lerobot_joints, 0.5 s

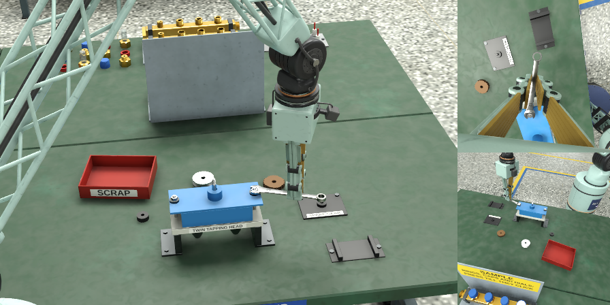R joints 96 38 107 2 34 52, -37 -749 154, 1 -3 -100, -51 86 -3, 12. Torso joints 156. Base. Camera -879 233 1137, 60 -56 -57, -70 -72 -3
{"j1.pos": 95.6, "j2.pos": 37.7, "j3.pos": 107.1, "j4.pos": 1.8, "j5.pos": 33.5, "j6.pos": 52.3, "grip.pos": 7, "t1.pos": 156.0, "forward.pos": 0.0, "left.pos": 0.0, "turn_left.pos": 0.0}

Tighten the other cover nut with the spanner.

{"j1.pos": 96.6, "j2.pos": 36.1, "j3.pos": 110.7, "j4.pos": 0.3, "j5.pos": 33.2, "j6.pos": 73.0, "grip.pos": 0, "t1.pos": 156.0, "forward.pos": 0.0, "left.pos": 0.1, "turn_left.pos": 0.0}
